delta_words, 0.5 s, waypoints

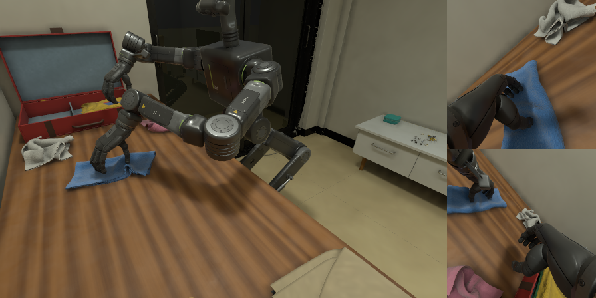R -409 320 946, 0 100 0, -64 0 -77, 44, tips 15 17 125, 21 76 125, 4 77 125, -13 77 121, -28 79 109. L -362 448 671, -1 100 -1, 84 1 54, 66, tips 14 -6 125, 21 -86 126, 5 -88 125, -13 -82 122, -28 -84 109. Base. Camera 471, 0 51 86, 100 0 0

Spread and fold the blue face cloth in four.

R right 0 open 1t500500500i500500500m500500500r500500500l500500500 L right 22 up 40 away 5 tipaway 2 cw 6 tipright 3 open 14t501507500i500492500m500493500r500488500l500489498 B500500500
